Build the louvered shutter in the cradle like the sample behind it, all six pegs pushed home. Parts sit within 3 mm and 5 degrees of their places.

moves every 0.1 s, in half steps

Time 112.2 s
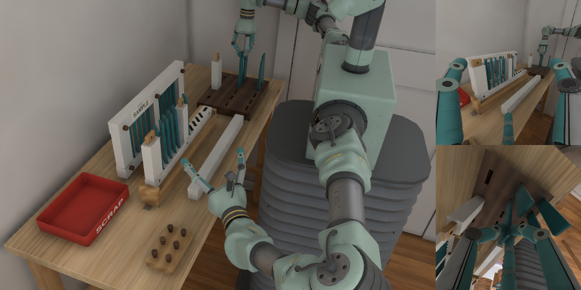C538 R531673630495599486593500463004t500488646i507506644m494506644e599626613 L500662433469494595583450524142t500582647i571459647m429459647e550626328

R492390485500498500500
R485384466500492500500t500512494i496492496m503491496
R467404433500486500500t500510495i492494495m507494495
R451434402500478500500
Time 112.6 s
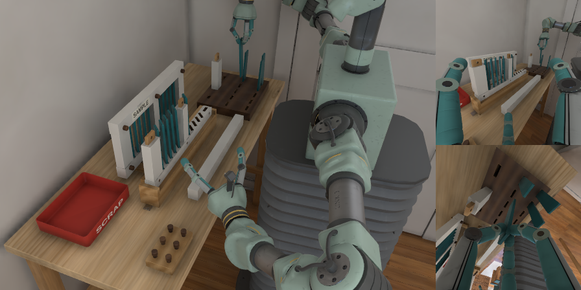C538 R529659627495599486594500466004t500487646i507506644m494506644e596621613 L500662433469494595583450524142t500582647i571459647m429459647e550626328

R438464378500474500500
R434484367500470500500e440482494
R432494365500470500500
R433496363500468500500
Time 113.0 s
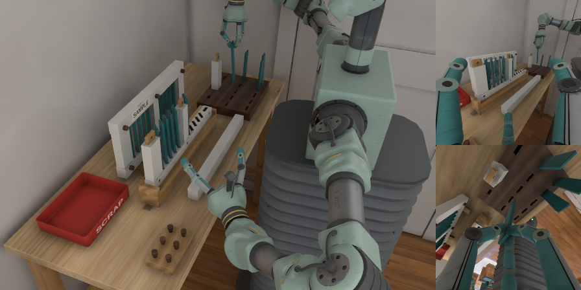C538 R518655606497599486598500482004t500488646i507506644m494506644e588618612 L499662433469494595583450524142t500582647i571459647m429459647e550626328

R433498363498468500500
R433498361498468500500
R433498361498470500500
R431498361498470502500
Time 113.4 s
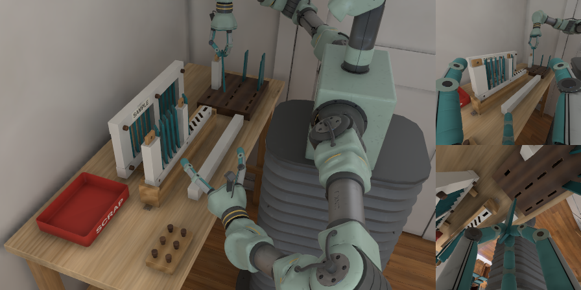C538 R509655588500599485600499496003t500488646i506506643m494506644e575616610 L500662433469494595583450524142t500582647i571459647m429459647e550626328

R433498363500470502500
R433498363500470502500
R433498363500468502500
R433498363498468500500
